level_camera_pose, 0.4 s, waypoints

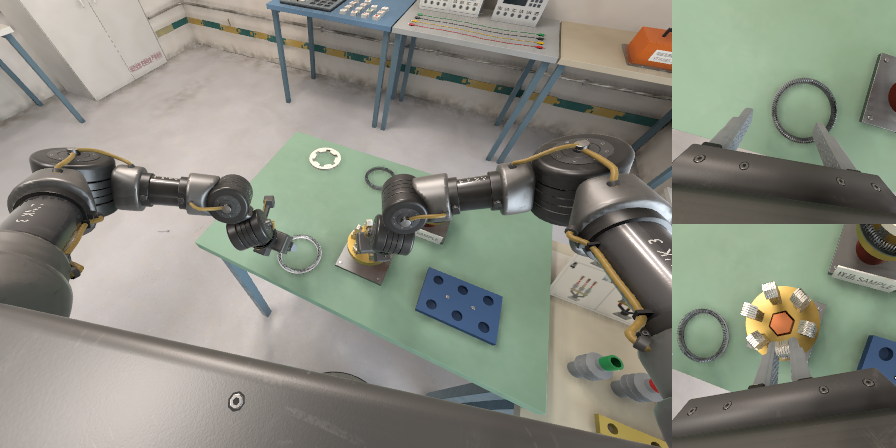R 101 629 368, -3 91 41, 100 0 7, 15. L -162 662 401, 9 91 41, 93 7 -36, 84. Base. Camera 757, 0 82 57, 100 0 0
R525657342497591541600500507015 L459666350509591541593507464084 B500500500

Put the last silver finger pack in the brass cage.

R525659342497591541600500507000
